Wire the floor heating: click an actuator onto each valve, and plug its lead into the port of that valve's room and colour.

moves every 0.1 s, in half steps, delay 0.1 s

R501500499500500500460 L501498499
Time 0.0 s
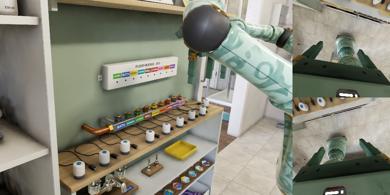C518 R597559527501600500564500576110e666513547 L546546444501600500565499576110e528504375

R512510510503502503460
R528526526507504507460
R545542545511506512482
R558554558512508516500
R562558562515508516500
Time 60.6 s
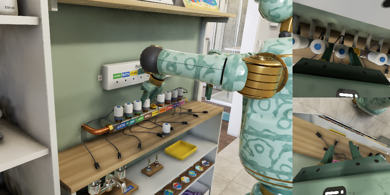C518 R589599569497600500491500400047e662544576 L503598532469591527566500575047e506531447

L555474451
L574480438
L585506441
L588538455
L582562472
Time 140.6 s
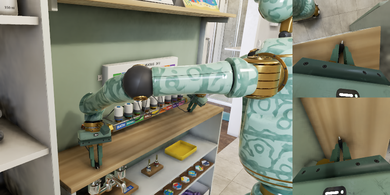C518 R572628598472590533570543442011e649541576 L460629444510597479408501460016e496540406

L503498500500536500500
L501498499500554500500
L501500499500566500500
L503500500499572499500
L503500500494572500500
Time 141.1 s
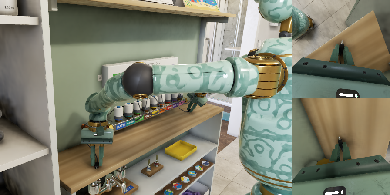C518 R572628598472590533570543442011e649541576 L460629444500597477400501503016e496539405

L501498499482566507500
L503500497472562511500e499500521
L503500500476564513500e500508503
L503502500486564508500
L503502497493554504500
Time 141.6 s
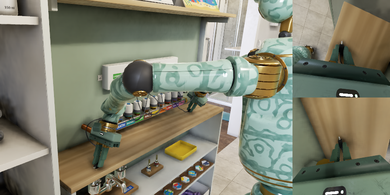C518 R572628598472590533570543442011e649540576 L461629444476592468421500561016e496537406

L501502499499540501500
L500502500500522500500
hold
hold
R501500499500500500510 L501500499500498500492
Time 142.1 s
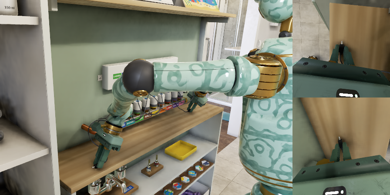C518 R572628598472590533570543442011e649541576 L461629443467591473438501579016e496536402

R501498499500500500505 L501500499500498500492
L501502499500498500493
R500498500 L501502499501500499494
R500500500501500499500 L501502499501500499494
R503500494504510493500
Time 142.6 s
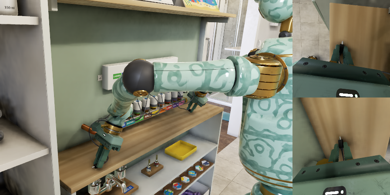C518 R573628598472590533570543442016e649540576 L461629443467591474438500579013e496536402

R509500492506520486500
R510500490507524484500
R509500492506520486500
R503500494504512490500
hold
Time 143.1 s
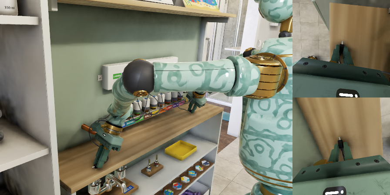C518 R574628596488590541564538434016e642539576 L461629443467591474438500579013e496536402

hold
hold
R501498499500500500492
R501498499500500500492
R500498500500500500494
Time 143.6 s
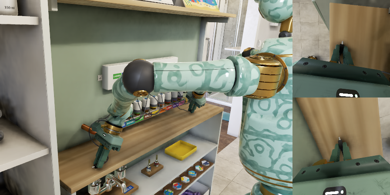C518 R574628596490590542564538433011e640539575 L461629443467591474438500579013e496536402

R500500500500500500494
R503496497500500500495 L503498500500500500500
R514480483497494503500 L510480504500512500500
R527464468497486503500 L517456509500528500500
R535460456500462500500 L528432517500540500500
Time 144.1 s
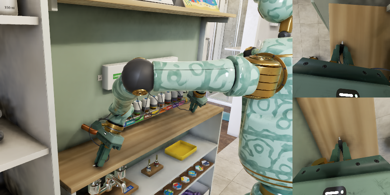C518 R576626594487591540566538435011e643538576 L462627444465591476444500583013e496535401

R536466453503436497500 L537422526500546500500
R528476458507420496500 L541424535499546499500
R521484462509414494500 L542428543499542499500
R510486459509414489500e547500496 L545432548500540500500
R497484452511416483500e520502497 L547434550500540500500
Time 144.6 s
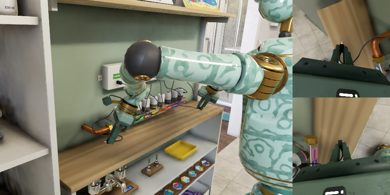C518 R584619582468590530592537490011e661532577 L472607453459591492481500598013e498524394

R479484442518420476500 L545434551500538500500
R461478435526424472500 L544434552500538500500
R445466431527434473500 L544436550500538497500
R437454430523446480500 L544434550501538499500
R432442438516462487500 L544434552500538500500
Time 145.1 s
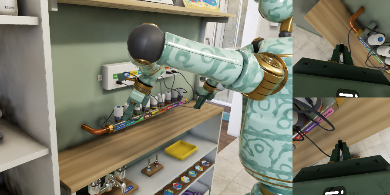C518 R574612566470592525581511557011e651526576 L484589467459591507518500598013e499514395

R429434446509476492500 L544436555500538500500
R429428455504482493500 L539440562500536500500
R429424460504486496500 L532444567501536499500
R431418473503490497500 L524450575501532499500
R435412488501492499500 L514458582500528500500
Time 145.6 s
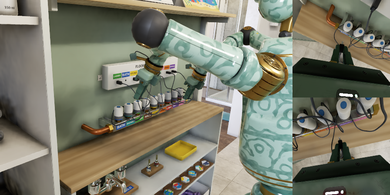C518 R555594553471592526568501573011e630513570 L495573483464591520550500587013e501506402

R438408505 L504470589500524500500
R441410517499498499500 L493480592503520500500
R441422528 L480488585503514500500
R440438534 L470494572501510501500
R448462535 L467498552
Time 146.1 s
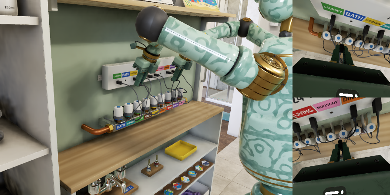C518 R536570558472593524566500575011e620502562 L492567508469591527566500576013e503504422

R460482534 L470500535
R477494523 L480500517
R491498508
L499498499
R501498499 L500498497500500500500
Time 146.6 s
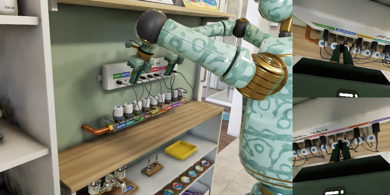C518 R531568563472593525566500575011e616504560 L488567513469591527566500575013e504505427

hold
hold
hold
R494500506503500503500 L490498510
R486500511504500504500 L477498520
R483500514 L476500521
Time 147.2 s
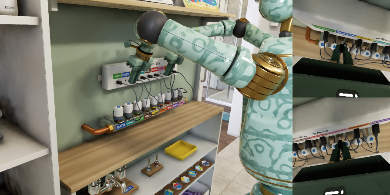C518 R530568564471592526566500575011e616504560 L486567515469591527566500575013e504505427

R484500516 L482500518
R486498514501500501500 L483498514
R484498516503500503500 L482498515
R479498518504500504500 L480500517503500503500
R479498518 L482500515
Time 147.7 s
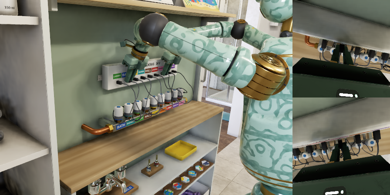C518 R526568567471592526566500575011e613506558 L482567519469591527566500575013e505508433

L483500514
hold
L484500513504500504500
hold
hold
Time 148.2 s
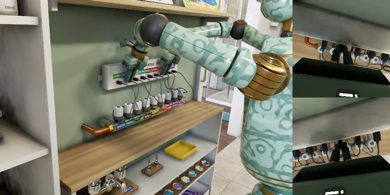C518 R526568567471592527566499575011e612506558 L482567519469591527566500575013e505508433

R494498506 L493500504503500503500
R501498499501500501500 L501500499501500501500
R503498497 L503500497
L503500497
hold
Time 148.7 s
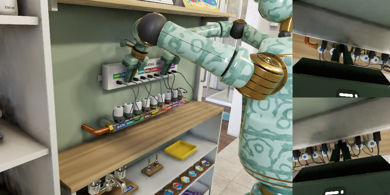C518 R526568567470592527566499575011e613505559 L482567518469591527566500575013e504507431

hold
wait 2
R503498497 L503500497499500499500
hold
hold
R504498496499500499533 L503500497500500500531
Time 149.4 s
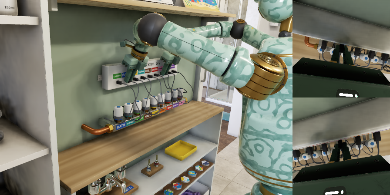C518 R526568567470591527566499575011e613505559 L482567518469591528566500575013e504507431

hold
hold
hold
R503496497 L503496497
R514480486 L513482490
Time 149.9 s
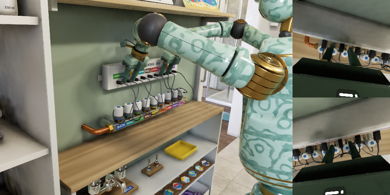C518 R527568566471592527566499575044e613505559 L482567518469591527566500575044e504507431

R533464470 L526468477
R557470452 L545470461
R575486439 L560482446
R585496444 L562492438
R593498461500502500500 L558498431499498499500
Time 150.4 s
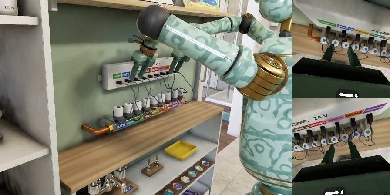C518 R539562556470592527566500575044e622498560 L493562509469591528566500575044e504502423

R599500492500506500500 L544500422499496499500
R599500523500508500500 L526498415499492499500
R595500544500510500500 L503498412499490499500
R590500557500510500500 L485500411499488499500
R589500561500510500500 L475502412500488500500
